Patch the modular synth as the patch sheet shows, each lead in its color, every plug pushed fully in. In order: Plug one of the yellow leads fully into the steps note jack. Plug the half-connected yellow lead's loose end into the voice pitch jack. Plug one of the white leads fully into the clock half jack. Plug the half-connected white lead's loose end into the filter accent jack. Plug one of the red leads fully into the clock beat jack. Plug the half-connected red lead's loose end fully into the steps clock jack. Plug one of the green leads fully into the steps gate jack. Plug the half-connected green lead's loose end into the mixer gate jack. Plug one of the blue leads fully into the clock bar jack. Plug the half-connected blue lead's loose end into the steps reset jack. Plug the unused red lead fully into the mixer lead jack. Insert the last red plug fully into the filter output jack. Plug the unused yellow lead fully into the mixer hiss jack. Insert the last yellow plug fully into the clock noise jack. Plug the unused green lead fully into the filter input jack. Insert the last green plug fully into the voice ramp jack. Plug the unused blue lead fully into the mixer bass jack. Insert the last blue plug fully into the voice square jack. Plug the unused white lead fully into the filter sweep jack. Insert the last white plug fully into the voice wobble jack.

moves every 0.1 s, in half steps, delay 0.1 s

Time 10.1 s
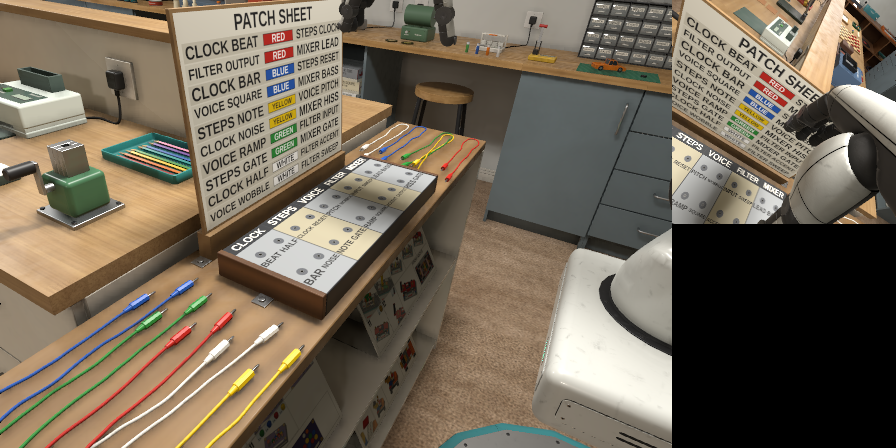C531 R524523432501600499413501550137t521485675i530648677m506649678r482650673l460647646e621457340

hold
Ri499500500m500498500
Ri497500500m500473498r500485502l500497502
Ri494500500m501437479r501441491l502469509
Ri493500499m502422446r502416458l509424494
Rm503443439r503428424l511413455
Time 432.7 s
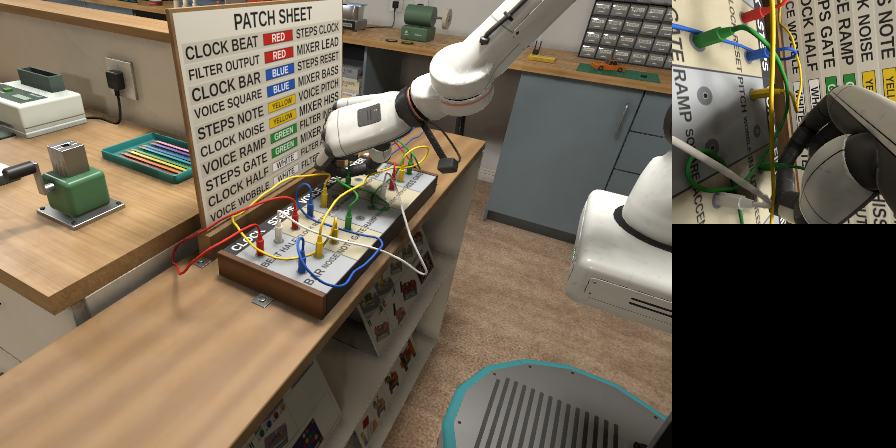C531 R512591447494580560400499492000t523556653i527575655m509564589r486561580l469559573e617460409

R507502499t502506497i501494496m500498504r500499502l501498503
R507502499t501495501i499506500m500496509r500498506l501498504
R506502500t501490502i498512501m499499514r500498508l501497510
Rt501489502i498512501m499500511l500498506
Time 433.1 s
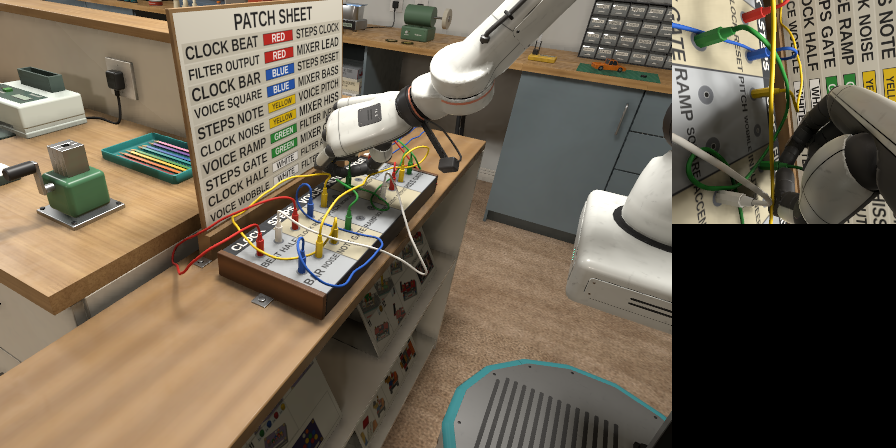C531 R513591447495580560400500491000t524552654i526581655m509561598r486559585l469557577e618459409

Ri499510501
Rt500497500i500502500m500501504r500500503l501500503
Rt500500499
Rt500501500i500498500m500500503r500500503
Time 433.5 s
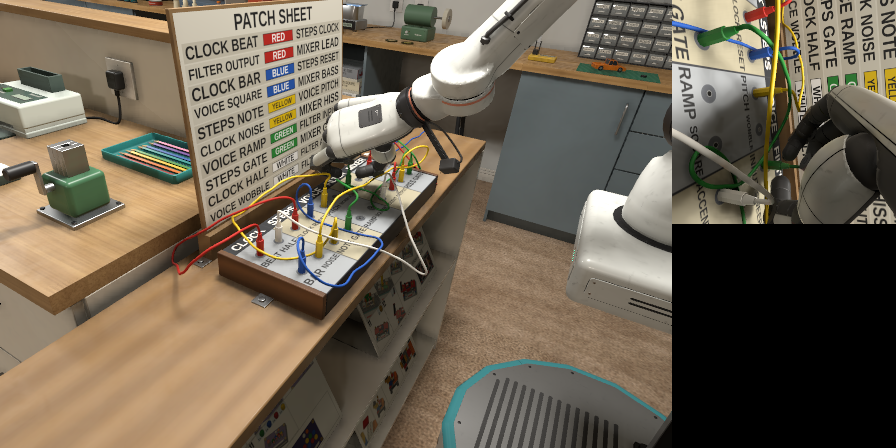C531 R513591447495580560400500491010t524545655i525589656m509562605r486558590l469555582e618459409

Rm500500502r500500503l500500502
Rr500499502l500500501
Rr500499502
R501496499
R503482489500498503500
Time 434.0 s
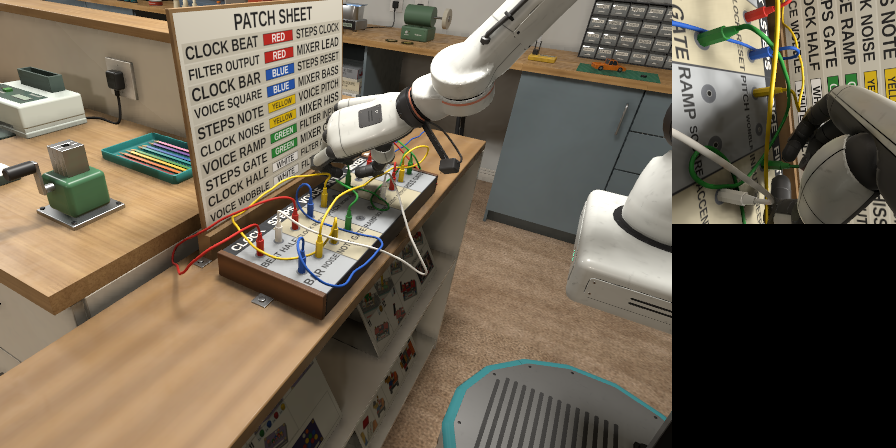C531 R513591447495580560400500491008t524546655i525588657m509562606r486557593l470555585e618459409

R506466480501496507500m500501500
R507448479501494510500m500500499
R512438486498496513500
R524434510490502513500
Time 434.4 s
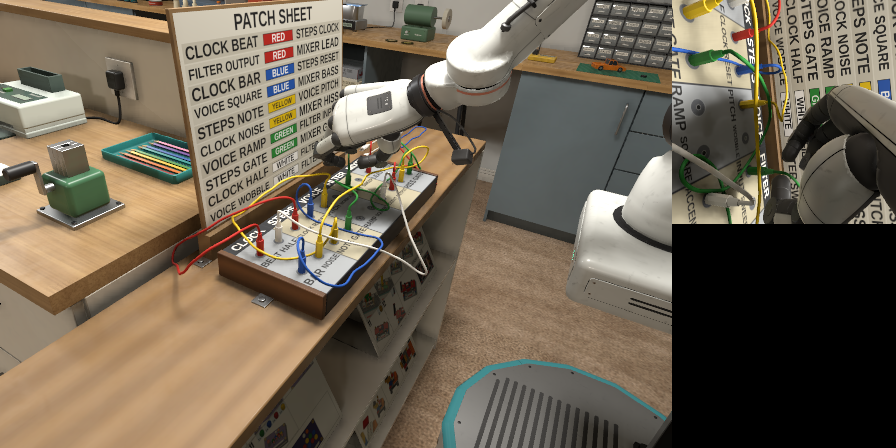C531 R513582443488579561401494488008t524546655i525588657m509562606r486557594l470555585e625458408

R539442538479508509500
R550462560472512505500
R555480575469516502500
R555492580467518504500
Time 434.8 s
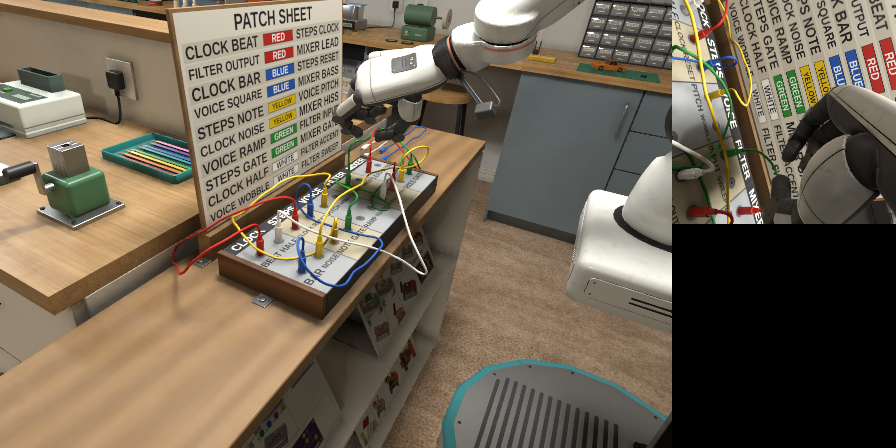C531 R522572451486587548401486496008t524546655i525588656m509562606r486557594l470555585e642455407

R554496576469518502500
R555500578469518502500
R555504578467520504500
R552506575470520504500
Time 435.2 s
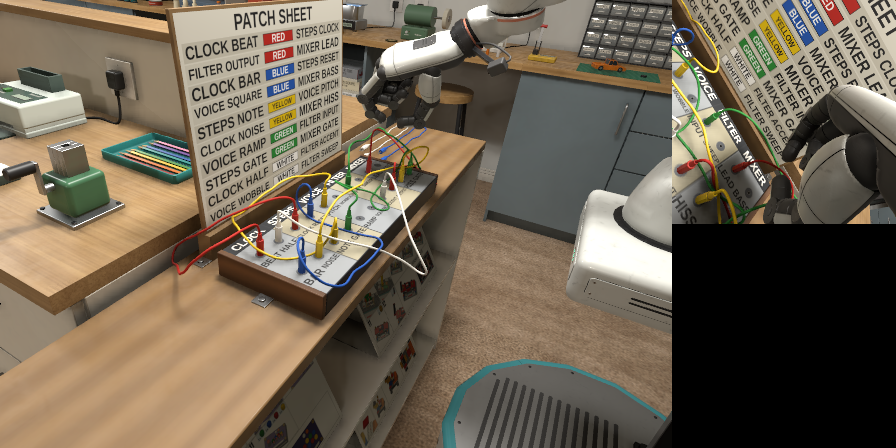C531 R535571468488597523402484515008t524546655i525588656m509562606r486557594l470555585e647455405

R552508575470518504500
R554512573469516502500
R551518570469516502500
R550526566469516502500
